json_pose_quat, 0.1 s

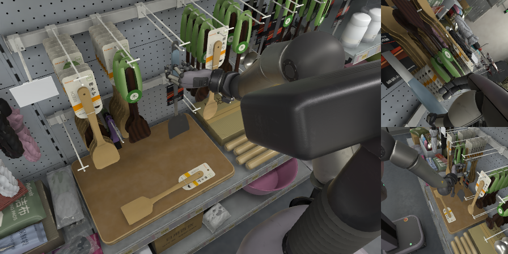R 601 -108 515, 100 0 0, 0 100 0, 36, tips 13 15 104, 20 64 105, 6 63 105, -8 34 55. Camera 36 216 1014, 54 -36 -76, -53 -85 2
{"arm": {"position": [0.601, -0.108, 0.515], "rotation": [0.708, -0.002, 0.706, 0.000], "gripper": 0.036, "thumb": [0.013, 0.015, 0.104], "index": [0.020, 0.064, 0.105], "middle": [0.006, 0.063, 0.105], "ring": [-0.008, 0.034, 0.055]}}

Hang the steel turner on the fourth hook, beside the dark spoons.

{"arm": {"position": [0.577, -0.108, 0.512], "gripper": 0.037}}
